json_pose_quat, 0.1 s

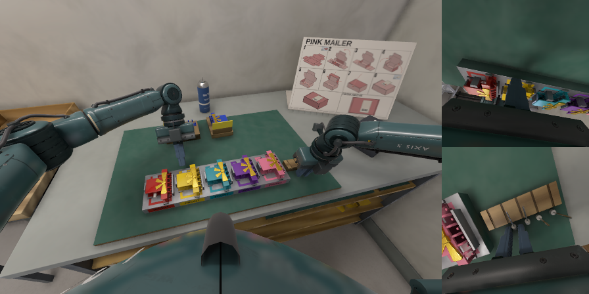R 430 -271 857, 16 2 -99, 8 -100 -1, 13. L 449 125 891, -50 -13 -86, 23 -97 1, 0. Base. Head 0 46. Camera 110 0 1309, 70 0 -72, 0 -100 0
{"right": {"position": [0.430, -0.271, 0.857], "rotation": [0.009, -0.996, -0.037, -0.079], "gripper": 0.013}, "left": {"position": [0.449, 0.125, 0.891], "rotation": [0.035, 0.957, 0.110, -0.265], "gripper": 0.000}, "base": [0.000, 0.000, 0.000], "head": [-0.001, 0.800]}

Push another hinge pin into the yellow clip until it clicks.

{"right": {"position": [0.431, -0.271, 0.857], "gripper": 0.000}, "head": [0.000, 0.800]}
